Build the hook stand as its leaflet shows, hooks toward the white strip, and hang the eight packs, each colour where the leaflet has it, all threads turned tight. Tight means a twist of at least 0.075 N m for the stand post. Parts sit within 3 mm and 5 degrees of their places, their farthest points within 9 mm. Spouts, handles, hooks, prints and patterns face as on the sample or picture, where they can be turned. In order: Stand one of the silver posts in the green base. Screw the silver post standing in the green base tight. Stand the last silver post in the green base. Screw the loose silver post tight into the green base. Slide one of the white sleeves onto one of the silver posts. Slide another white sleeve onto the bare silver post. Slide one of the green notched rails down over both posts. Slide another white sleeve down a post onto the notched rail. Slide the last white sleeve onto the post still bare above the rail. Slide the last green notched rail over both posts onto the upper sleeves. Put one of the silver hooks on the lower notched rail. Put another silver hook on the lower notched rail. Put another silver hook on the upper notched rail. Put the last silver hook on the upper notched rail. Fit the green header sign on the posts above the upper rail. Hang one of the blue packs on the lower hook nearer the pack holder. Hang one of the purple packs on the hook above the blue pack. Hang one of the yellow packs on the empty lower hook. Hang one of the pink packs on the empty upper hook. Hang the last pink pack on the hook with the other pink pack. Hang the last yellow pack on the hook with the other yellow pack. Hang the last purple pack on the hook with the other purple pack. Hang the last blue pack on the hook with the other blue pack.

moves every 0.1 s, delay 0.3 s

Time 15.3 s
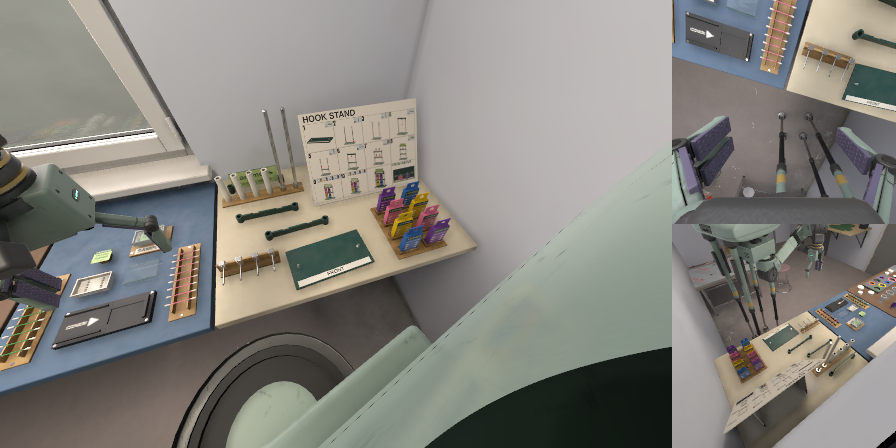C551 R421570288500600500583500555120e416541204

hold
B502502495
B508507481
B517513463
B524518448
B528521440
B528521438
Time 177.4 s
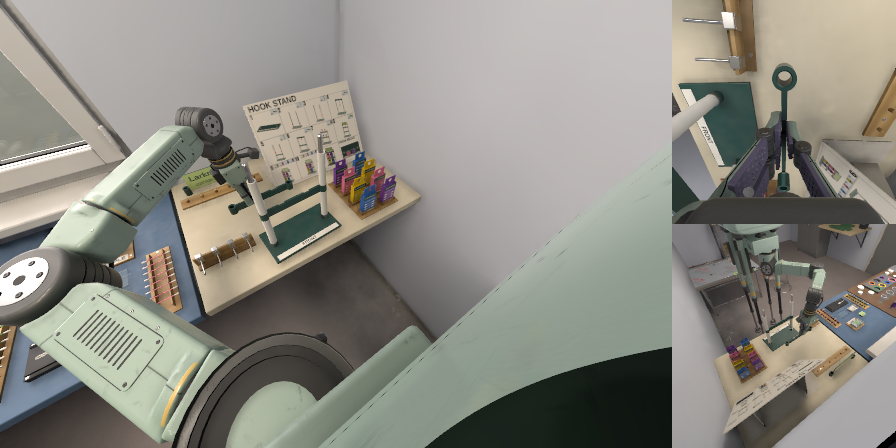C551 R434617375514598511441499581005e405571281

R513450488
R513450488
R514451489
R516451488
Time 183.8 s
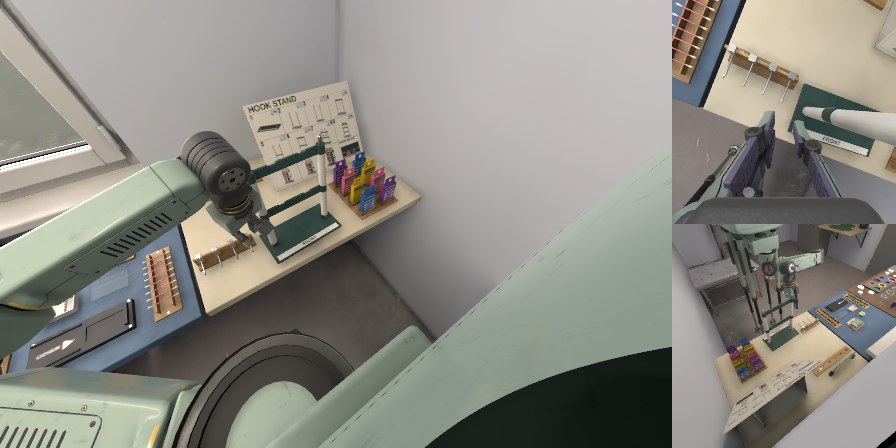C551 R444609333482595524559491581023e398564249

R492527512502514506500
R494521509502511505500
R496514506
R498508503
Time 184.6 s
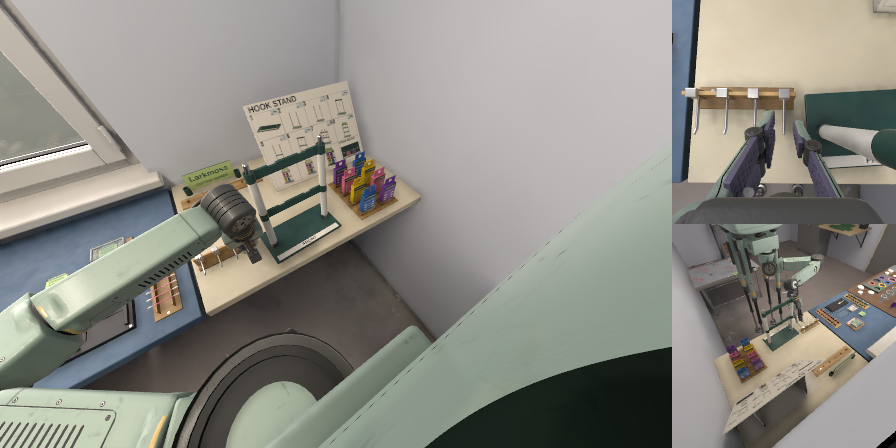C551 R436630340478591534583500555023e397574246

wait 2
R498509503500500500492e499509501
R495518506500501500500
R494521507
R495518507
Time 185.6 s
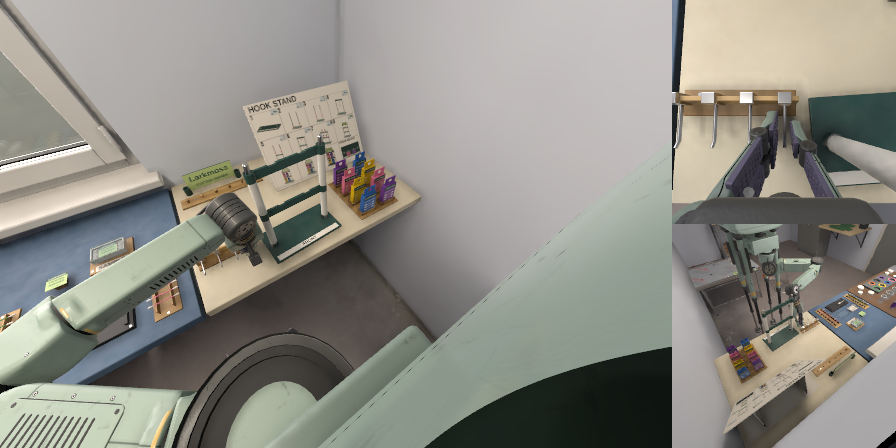C551 R434638343478591534584500554015e397579247

hold
hold
hold
hold
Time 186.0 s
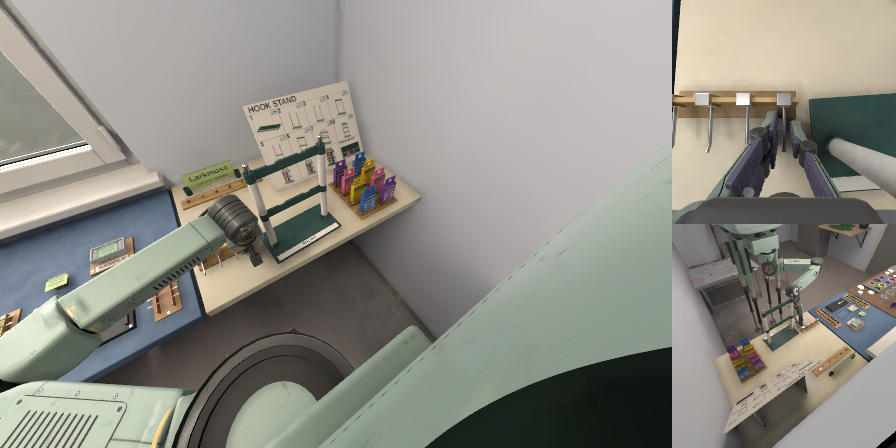C551 R434639344478591534584500554014e397579247

hold
hold
hold
hold
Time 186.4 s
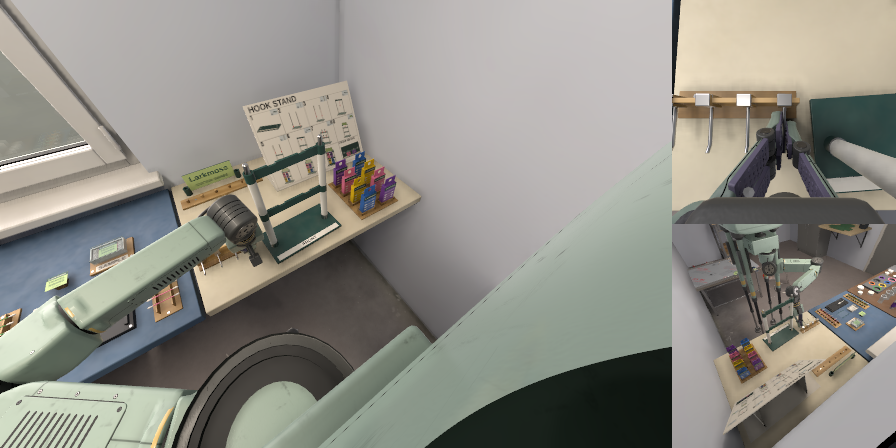C551 R434639344478591534584500554003e397579247

hold
R501490500
R501480499
R501471496
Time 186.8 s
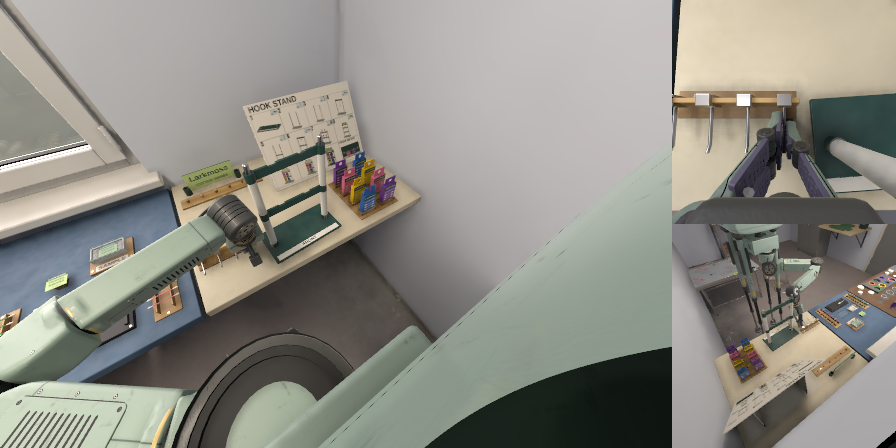C551 R434639344478591534584500554003e398579247

R503466491e501484495
R506460483499499499500e501481489
R511460475e503480487
R516460472498499499500e502480487
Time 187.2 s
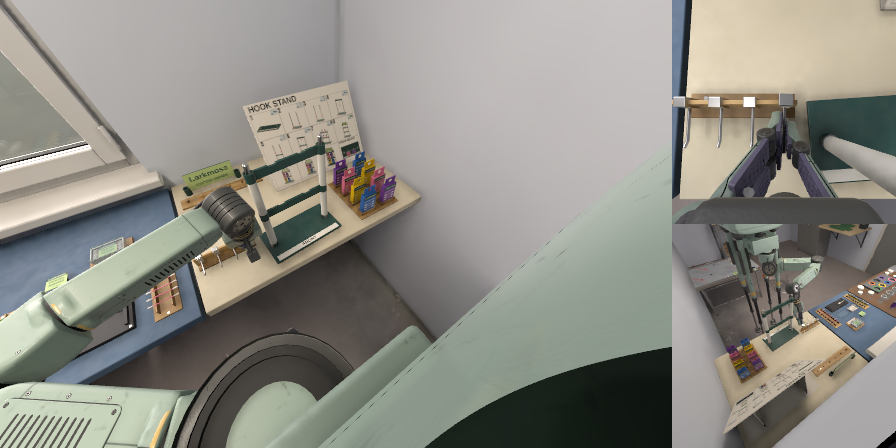C551 R434632343478591534584500554003e397575247

R521460475
R529463484498499499500
R535466494
R540472508499499500500
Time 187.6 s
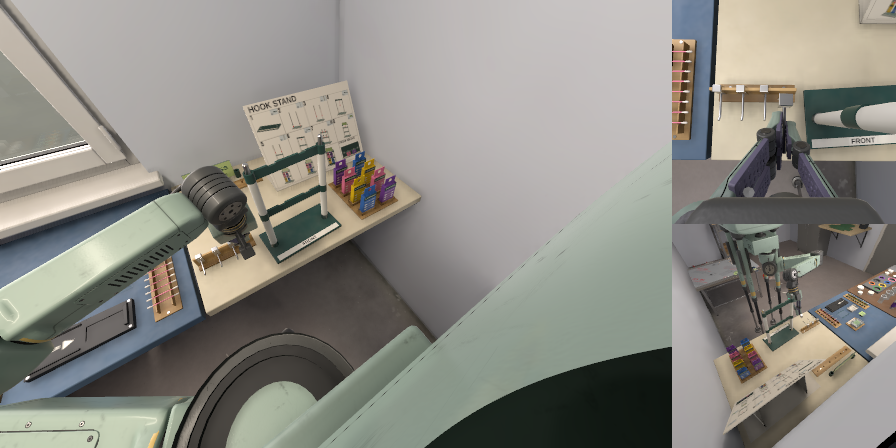C551 R439615334479592533583500555003e398567241

R541479519499498500500
R541486529
R539491535501499499500
R537495538501499499500
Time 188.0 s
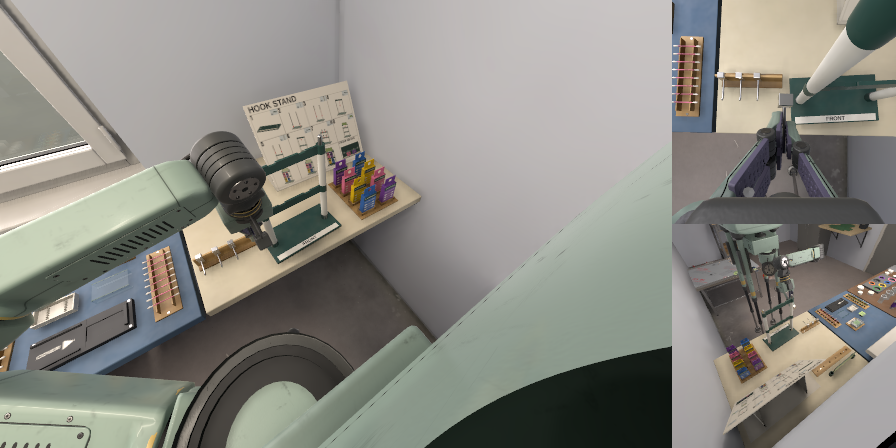C551 R453600331478592531583500556003e400555251

R535499541501499500500
R531504540501499500500
R529508539502498500500
R521512530
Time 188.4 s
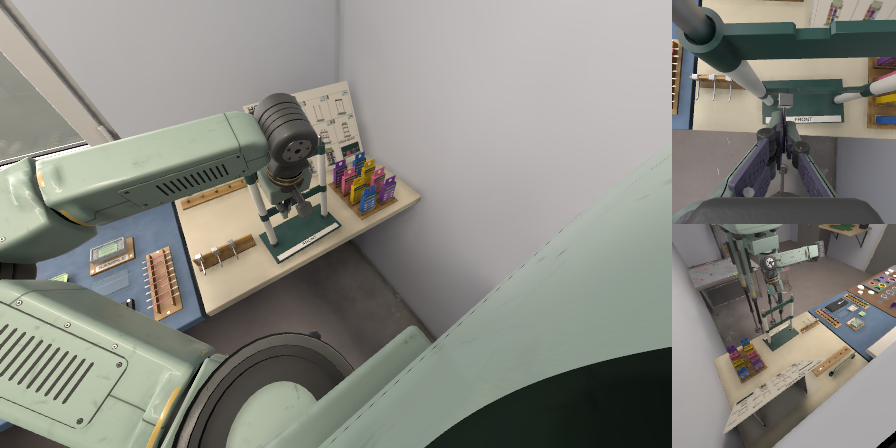C551 R469595344478593530581500558003e408545275

R513515520
R505513509501500500500
R501508503
R500504500e498505501
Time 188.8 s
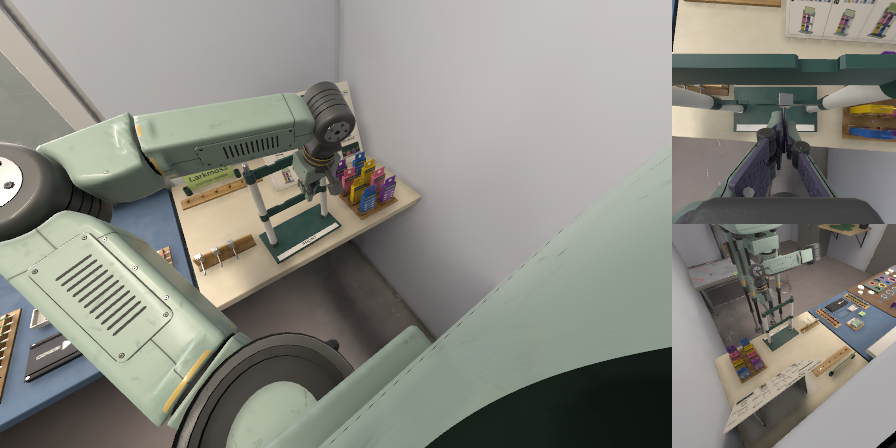C551 R481598360477592530580501560003e419542293

hold
hold
hold
hold
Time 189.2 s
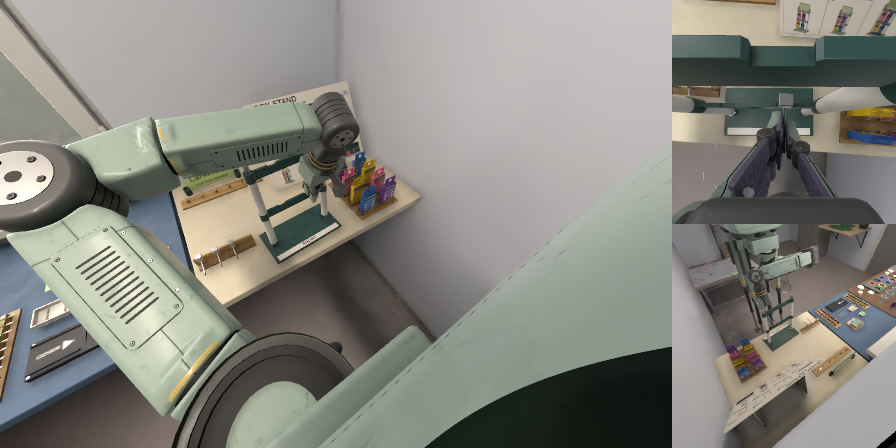C551 R482602362476592531580500560003e420544296

R500501500
R500503499501500500500
R500505499
R500505499
R500506500
R500506500
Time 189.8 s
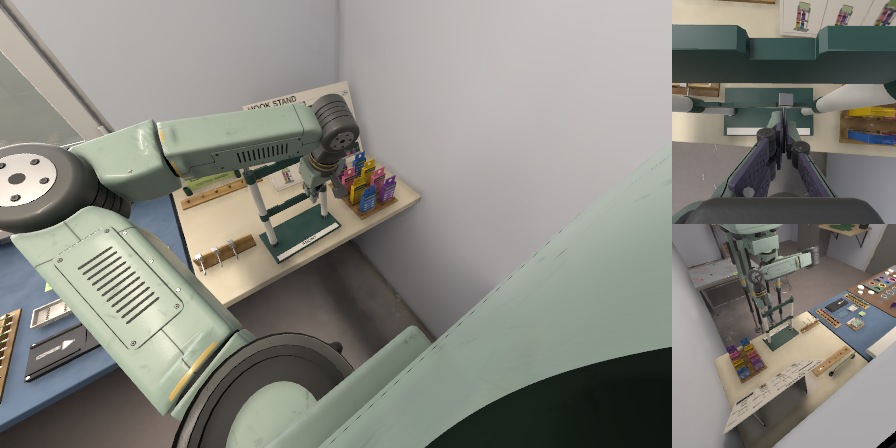C551 R483603362477592531580500560003e419545296

R500506500
R500506500
R500506500
R500505500
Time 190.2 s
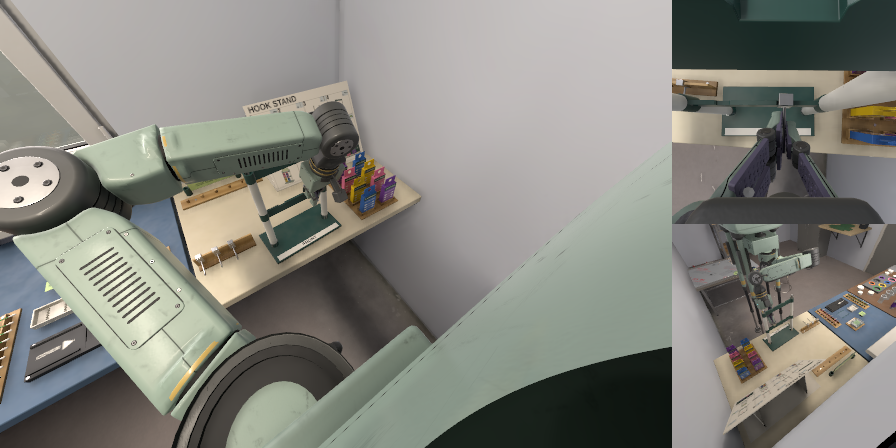C551 R483606362477592532580500560003e419546297

R500505499
R500506499
R500506500
R500506500
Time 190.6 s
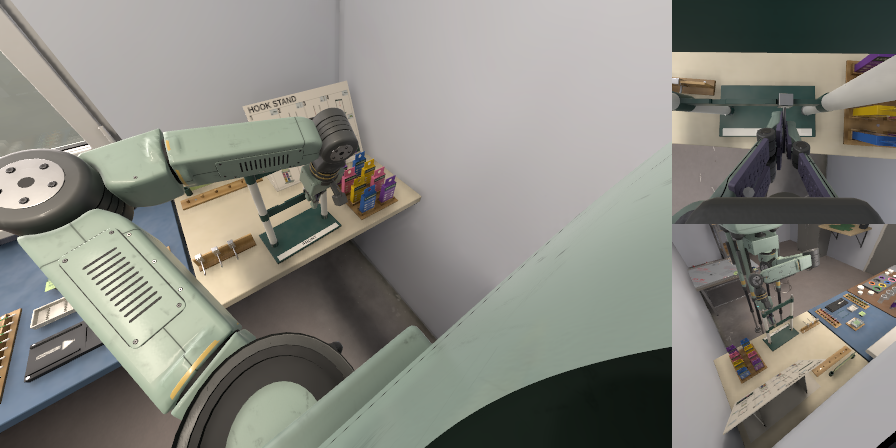C551 R483608362477592532580500560003e419547297

R500505500
R500500500
hold
hold
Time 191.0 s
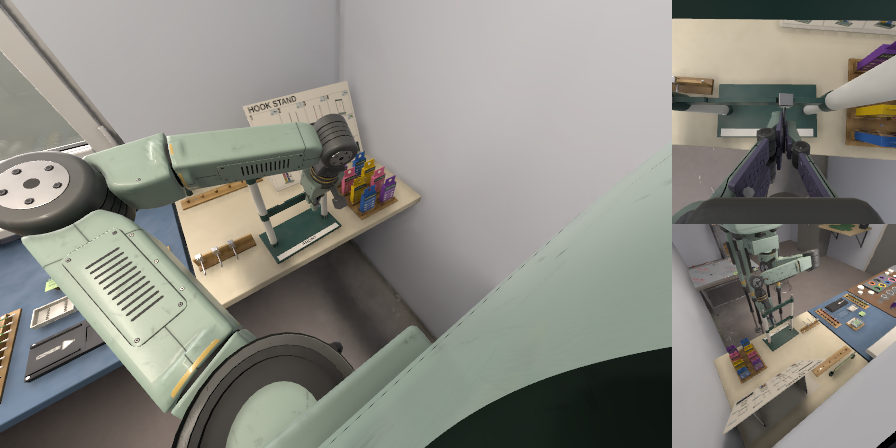C551 R483610362476592532580500560003e419547297

hold
hold
hold
hold
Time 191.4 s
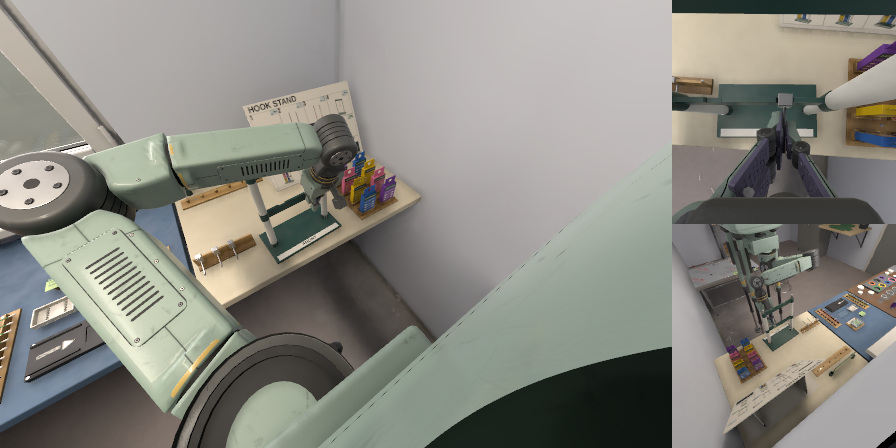C551 R483610362477592532580500560003e419547297

R500501500
R500502500
R500503500
R500503500500500499500
R500500500500500500500
R500500500499500500500
hold
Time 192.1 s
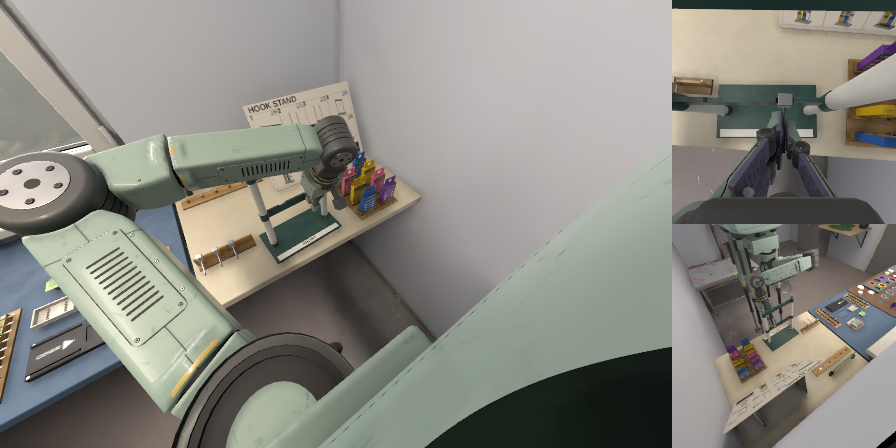C551 R483611362476592533580499560003e419548297

hold
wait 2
R500500500500500500510
R500500500500500499509
hold
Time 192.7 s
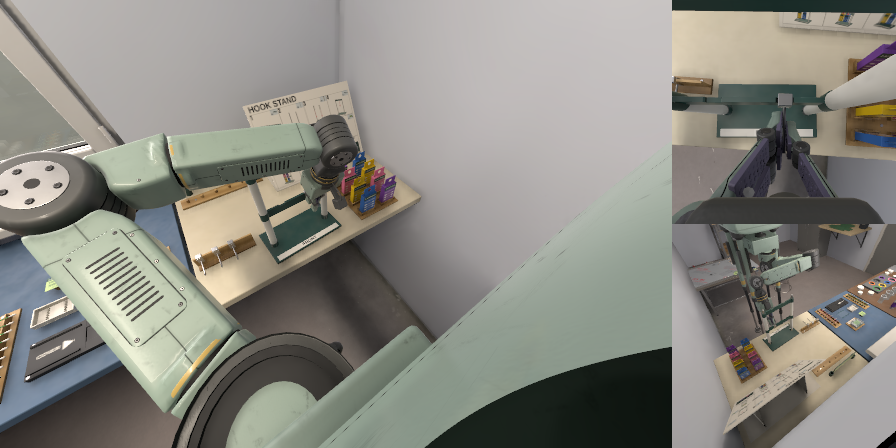C551 R483610362477592532580499560003e419547297

R500500500500500500500
hold
hold
R502492497
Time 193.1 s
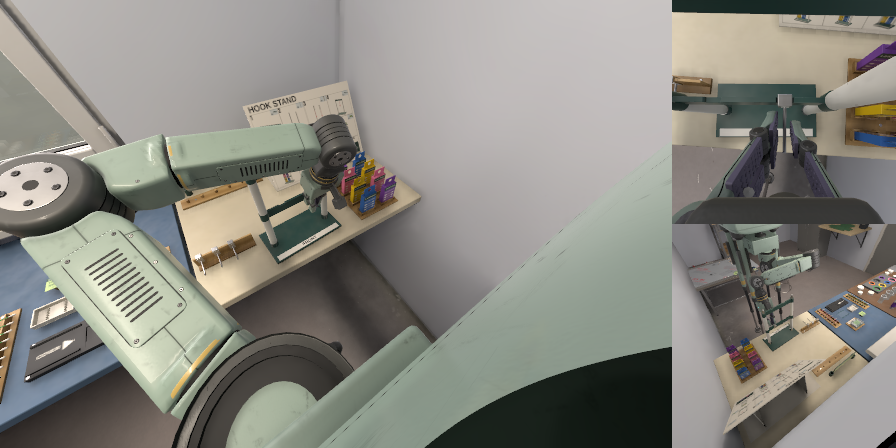C551 R483610362477592532580499560015e418548297

R503484493500500500507
R500480488
R494482484499500500500
R482488476499501499500
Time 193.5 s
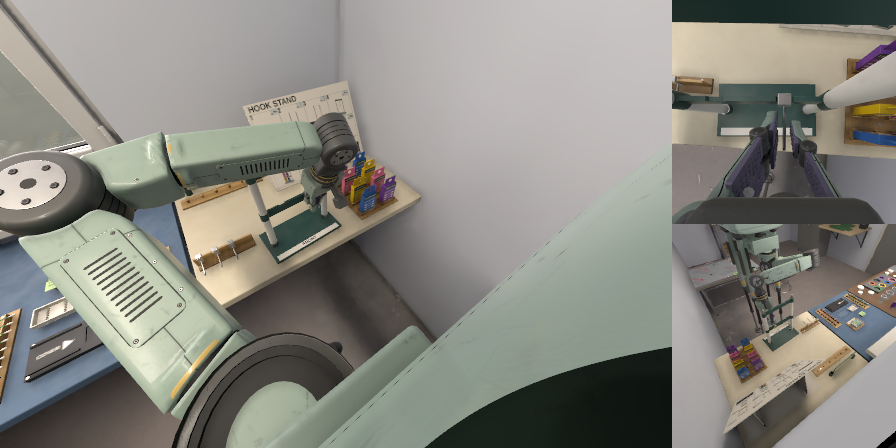C551 R483608361477592532580499560015e419547297

R471494469499501499500
R463501466499501499500
R460507467498501500500
R458512469498501500500
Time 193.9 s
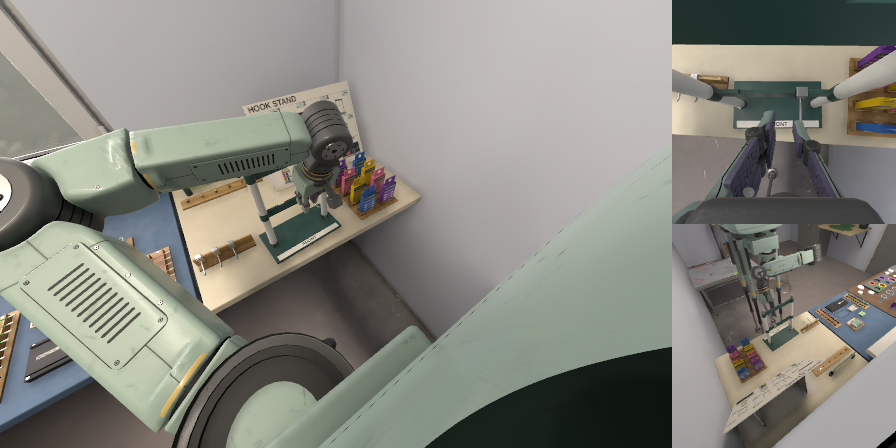C551 R478602353478592532580499559022e415544290

R457515473499501500500e480523445
R456518477500501501500e484526446
R456521482500501501500
R456524487500501501500
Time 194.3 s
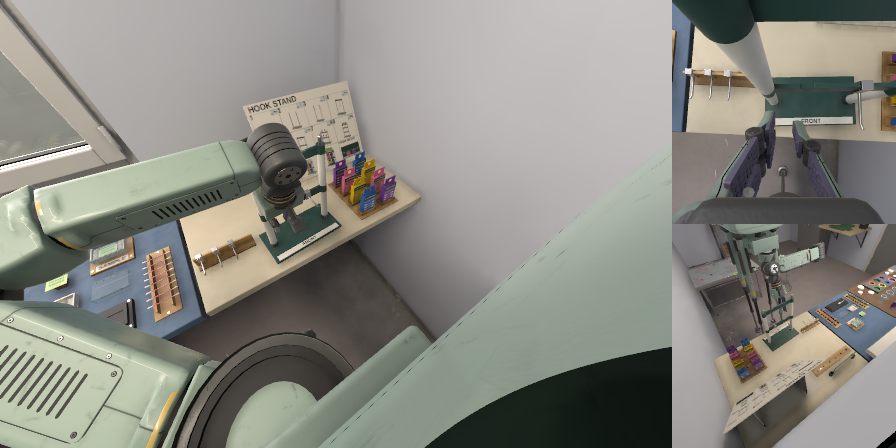C551 R461605339479593531581499558022e404549267

R455527492500501501500
R457529497501501501500
R461530502501501502500
R472528505501501502500
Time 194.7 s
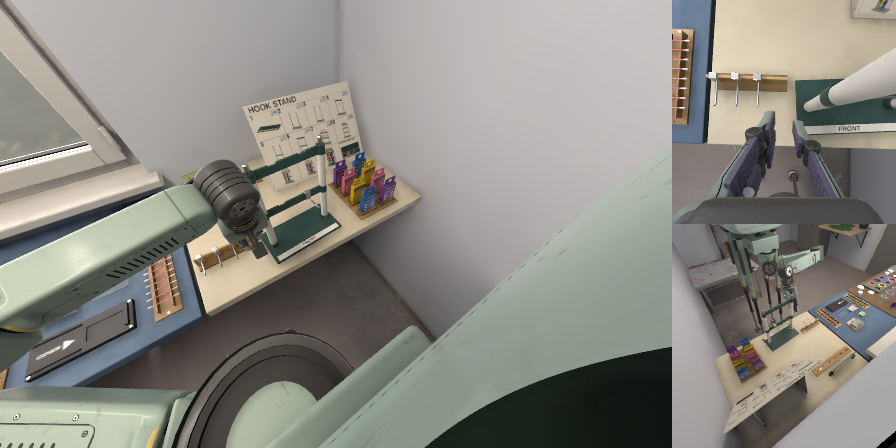C551 R442615332479593532582499557022e399560245

R484524507501501501500
R492516506
R497508504
R500503501
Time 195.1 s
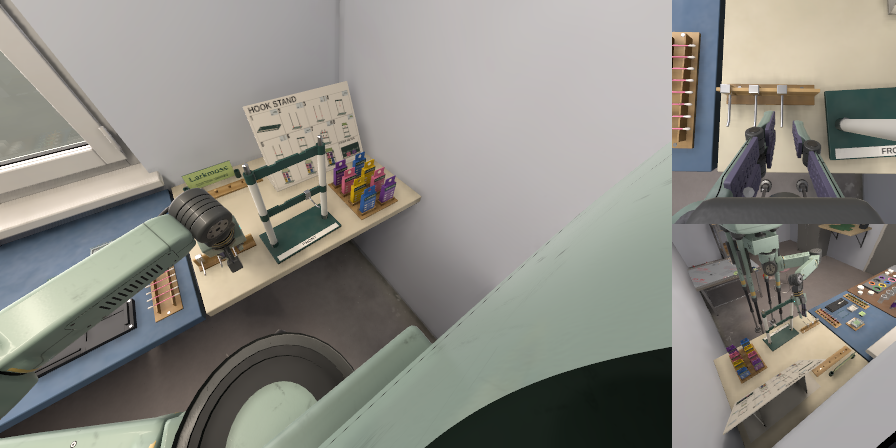C551 R428627333478592533583500555022e399569233

hold
R500500500
hold
hold
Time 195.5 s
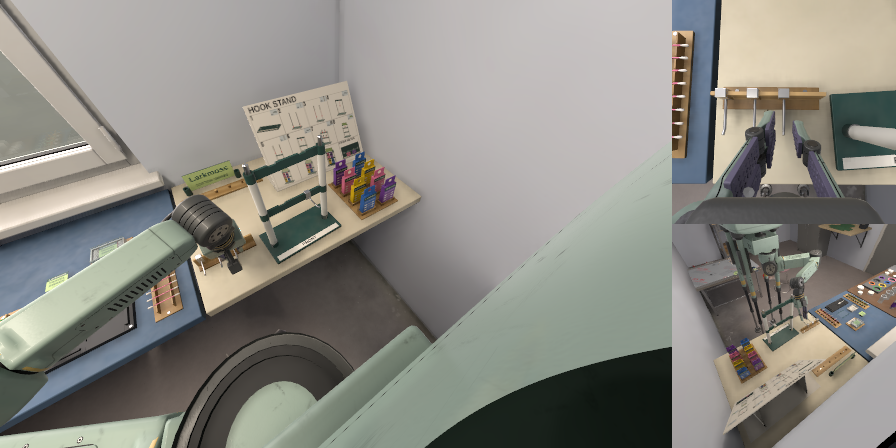C551 R427630334478592534584500555022e398571233

R499505502
R497511504501500501493
R496515506
R496516506500501500500e499513504
R497515505e499512503
R497512504
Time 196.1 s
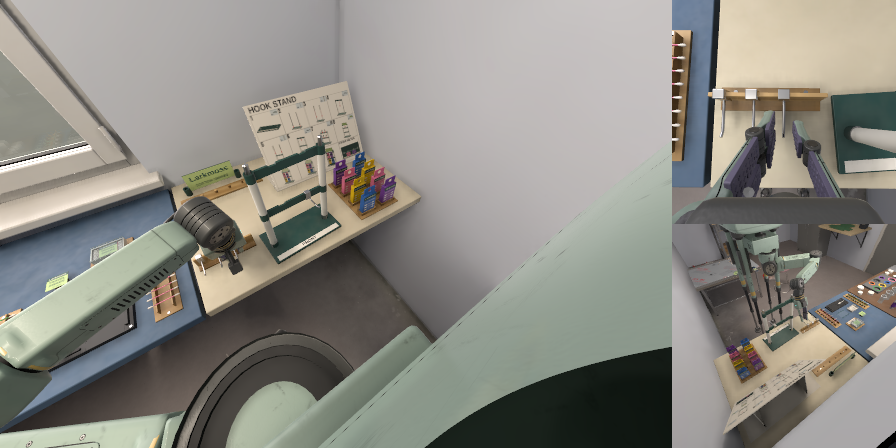C551 R426632335477591534584500555022e398572234

R498507502
R500501501
hold
R500500500500500500485
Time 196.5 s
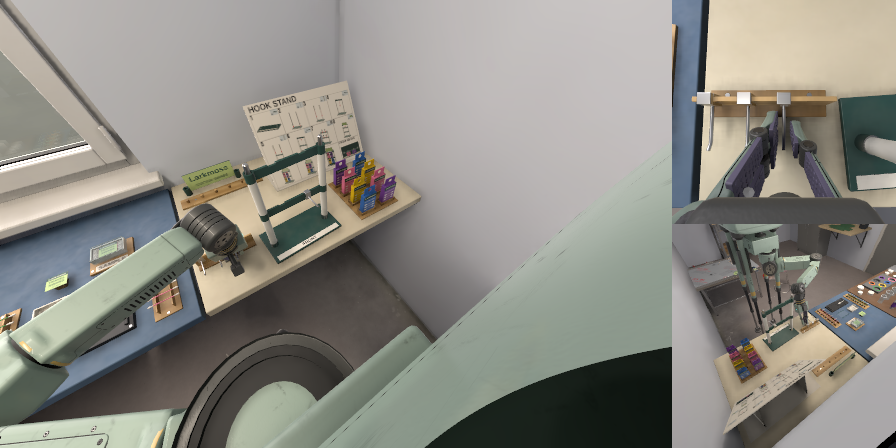C551 R425639337478591534584500554015e398576236

hold
hold
hold
hold
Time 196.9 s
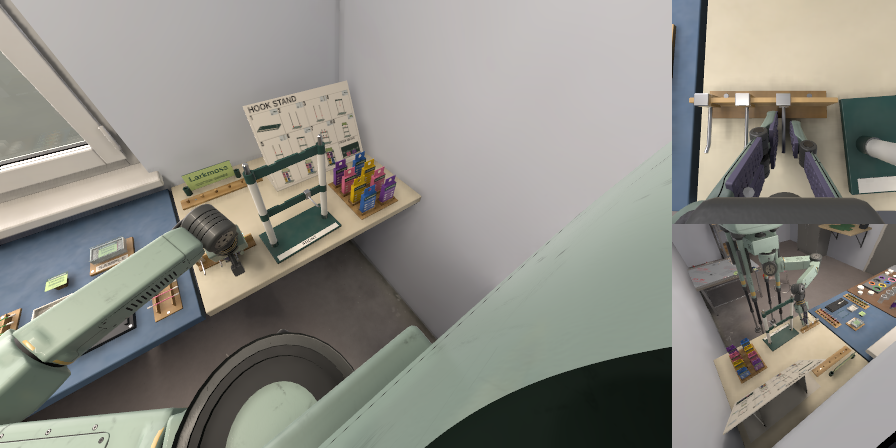C551 R425639338478591534584500554015e398577236

hold
hold
hold
hold
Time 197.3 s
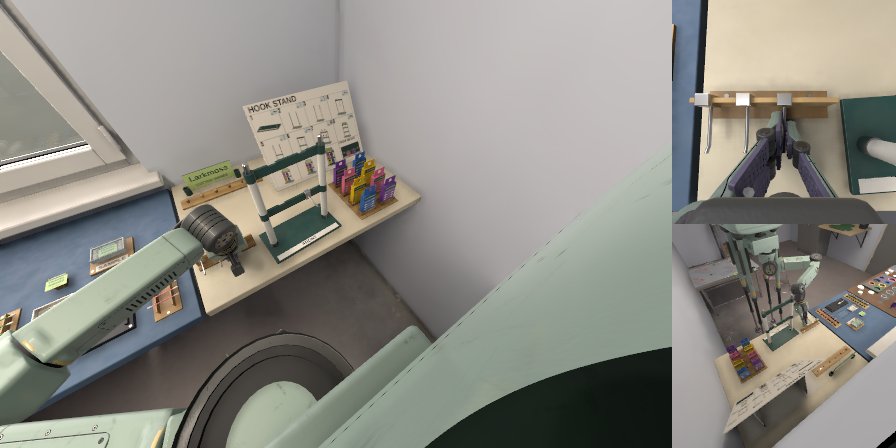C551 R425639337478591534584500554003e398577236

hold
R500489500
R501479500
R504472498
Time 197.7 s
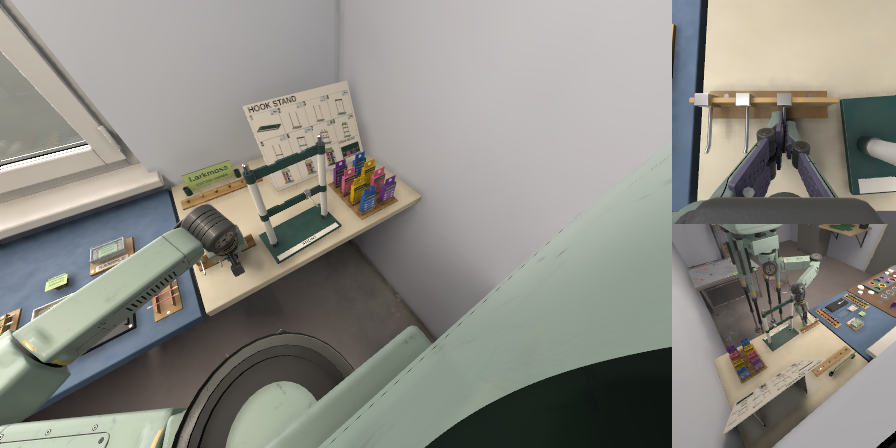C551 R425639338478591534584500554003e398577236

R510471495499499499500
R522468490497499498500
R534468487496499498500
R541470487497498498500e501481519
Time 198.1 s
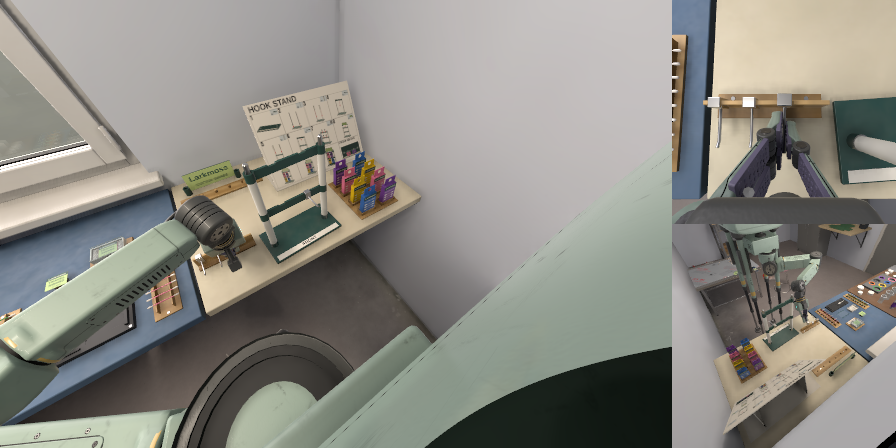C551 R425632337478591534584500554003e398572236

R545472489497498498500
R548474495
R548475503499499499500
R545476514500498500500
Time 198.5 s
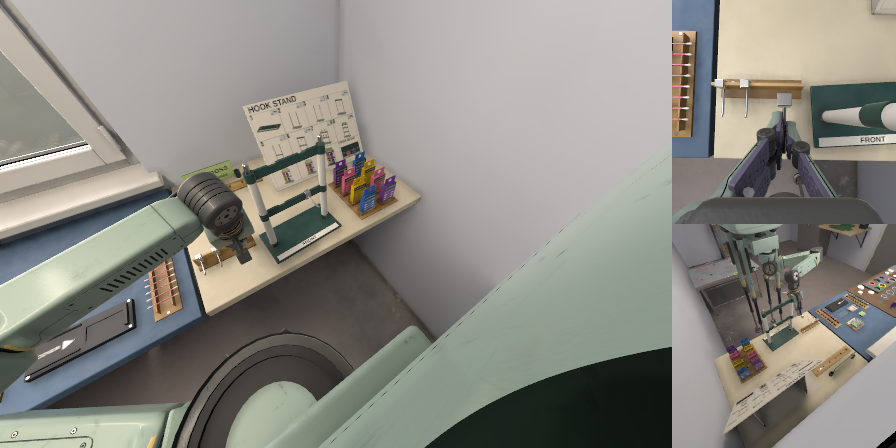C551 R438618332479593530583500556003e398564240

R540476525501498501500
R529478534502498501500
R519482538503499501500
R509492530503499501500
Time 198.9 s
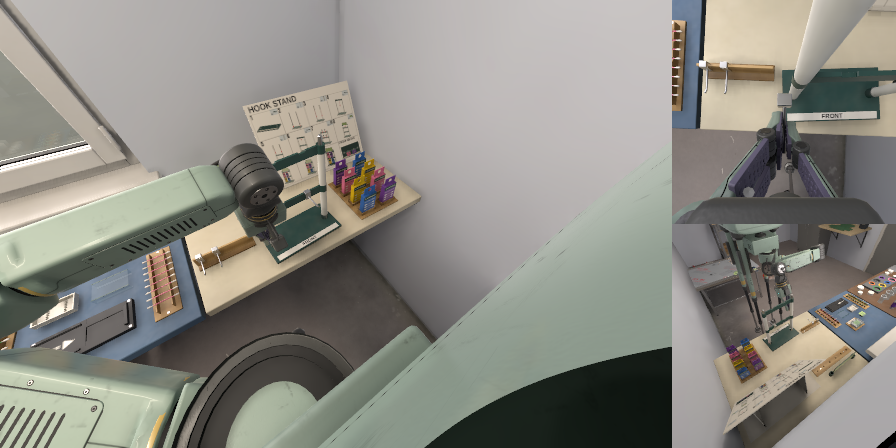C551 R458607333479594528581500558003e401553258

R503501521
R500506510
R500507503501500500500
R500504500
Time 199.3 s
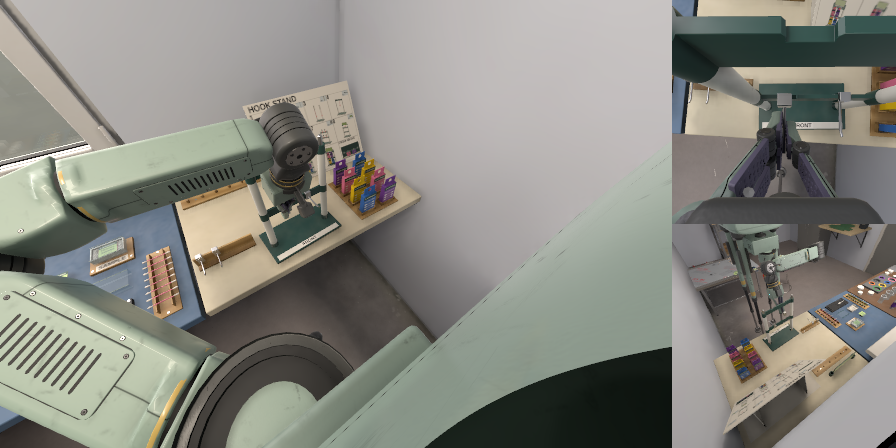C551 R467600347477592530580500560003e408545275

hold
hold
hold
hold
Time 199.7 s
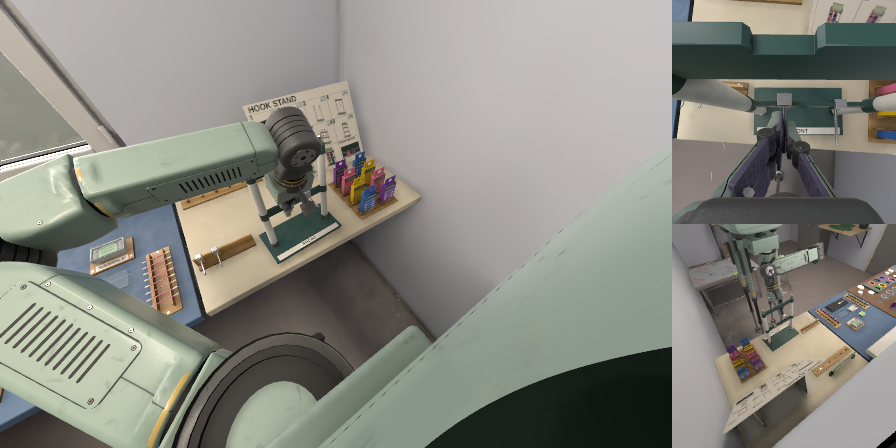C551 R467602350477592532580500560003e408546277

R500502500
R500504500500500501500
R500505500
R500505500500499501500
R500506500
R500506500
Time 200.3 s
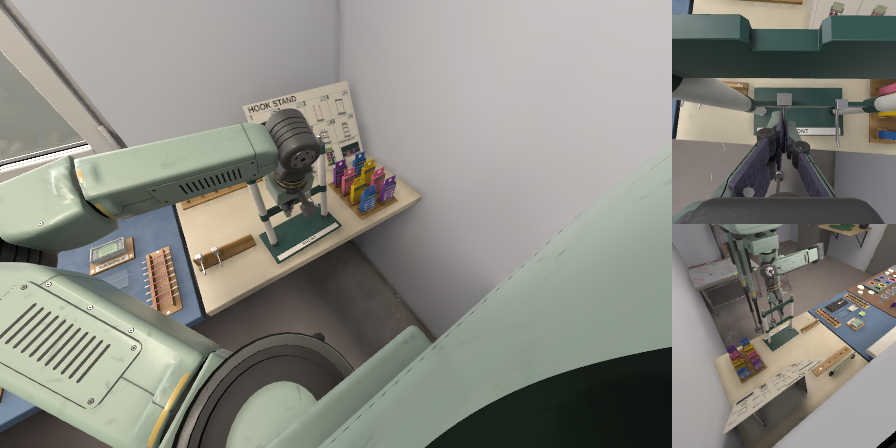C551 R467603350476592532580500560003e408546277

R500506500
R500506500
R500506500
R500505500
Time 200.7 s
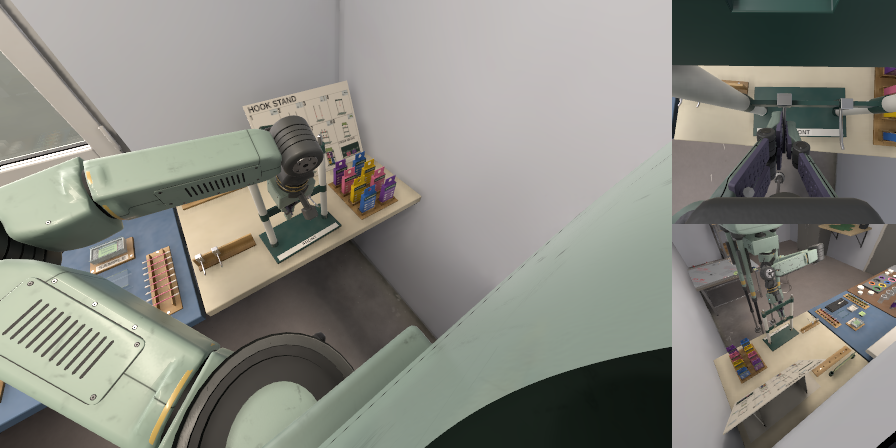C551 R467606350475592531579501561003e408547278

R500505500
R500506500
R500506500
R500506500
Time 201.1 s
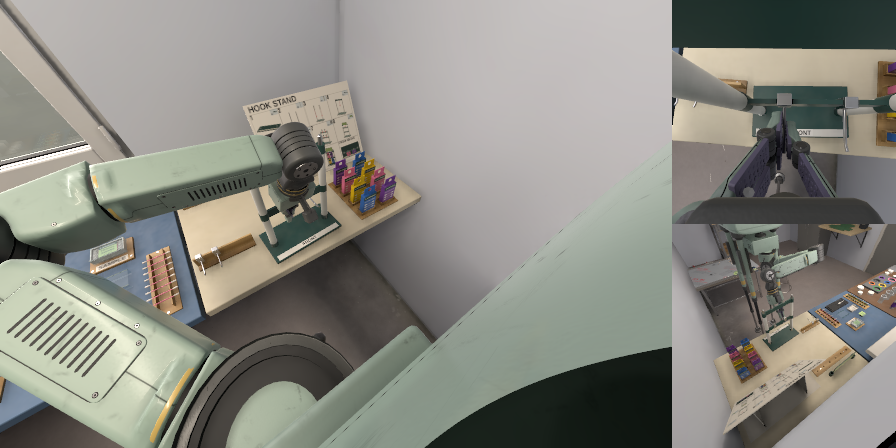C551 R467608350475592531579501561003e408548278

R500504500
hold
R500500500
hold
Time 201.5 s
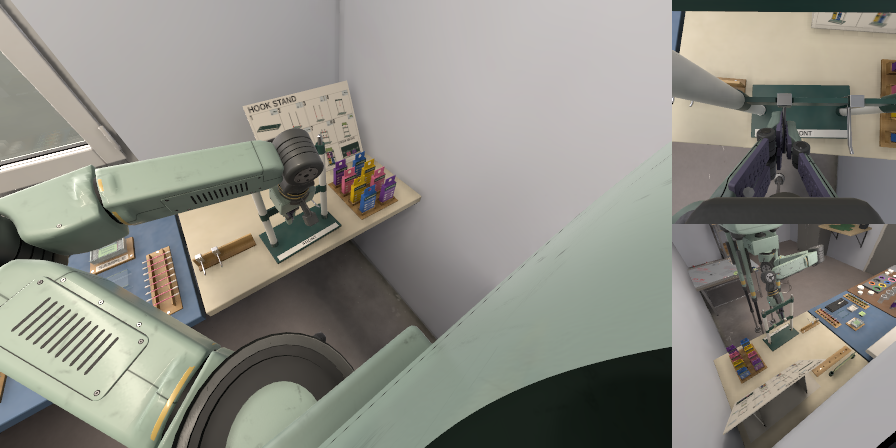C551 R467611350475592531579501561003e408549279

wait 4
R500500500500500500510
R500500500500500500509
hold
hold
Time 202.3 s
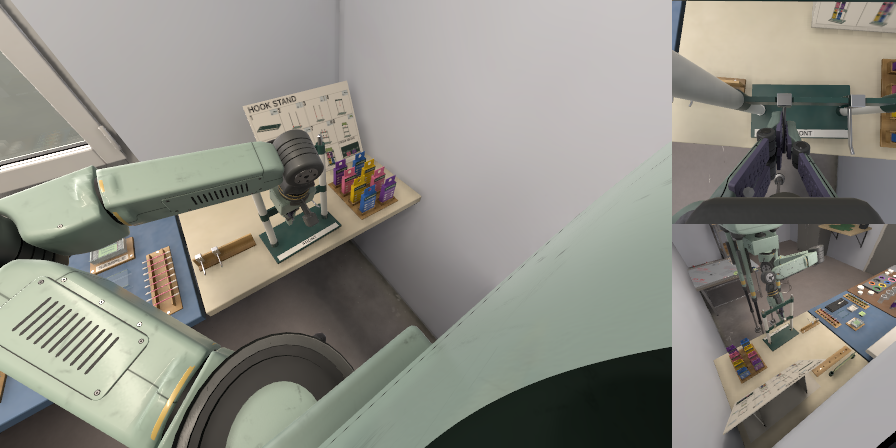C551 R467611350475592531579501561003e408549279

hold
hold
hold
hold
hold
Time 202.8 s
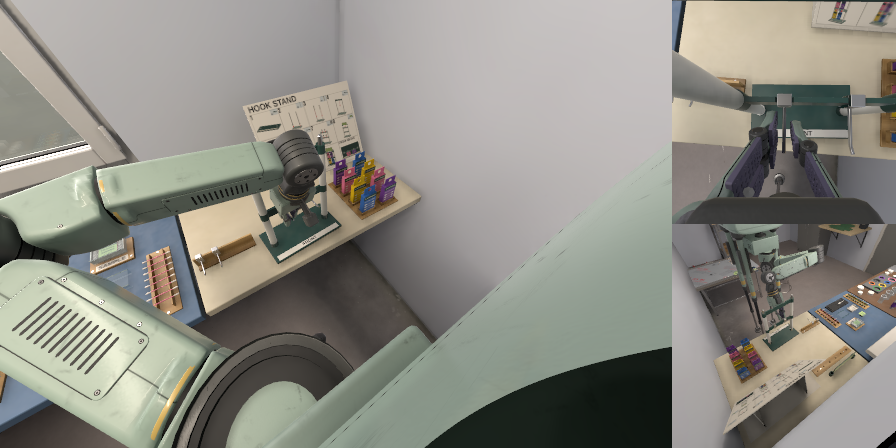C551 R467611350475592531579501561016e408549279

hold
R502492497
R503483493500500500507
R501480488
R494483483500501500500
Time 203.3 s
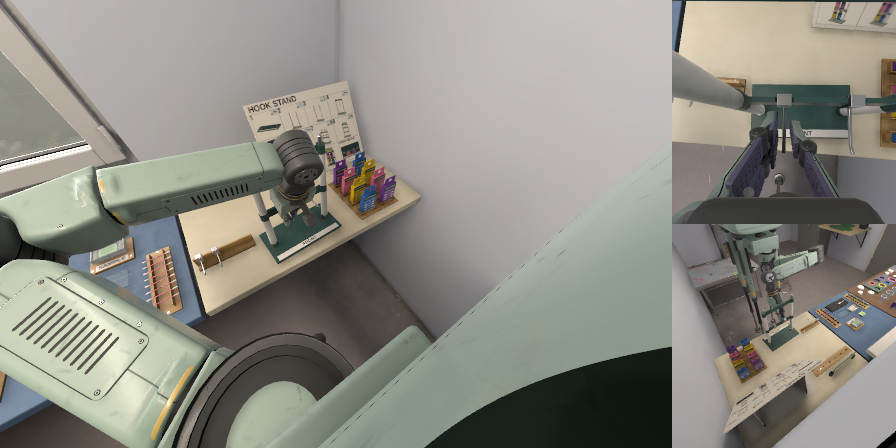C551 R467610350475592531579501561015e408549279

R480490477
R467498473500501500500
R459508476500501500500
R455515480500502500500
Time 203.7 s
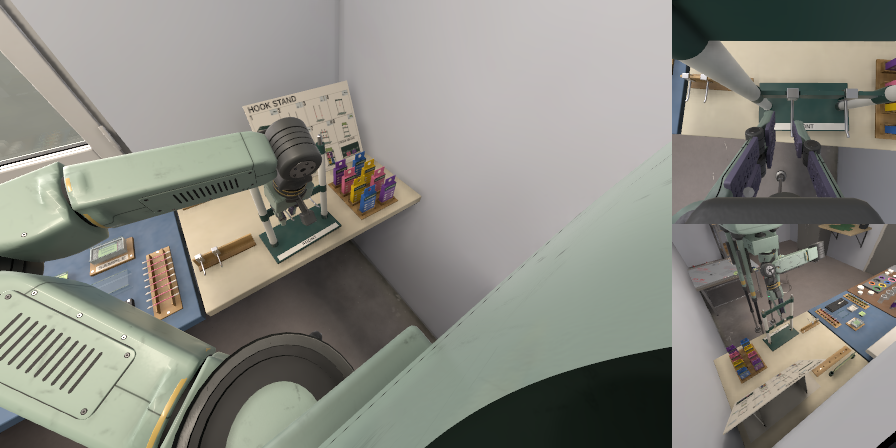C551 R465603344475591532580501560022e407546274

R454520484
R455522487500501500500
R455524488500502500500
R455526489e501527458
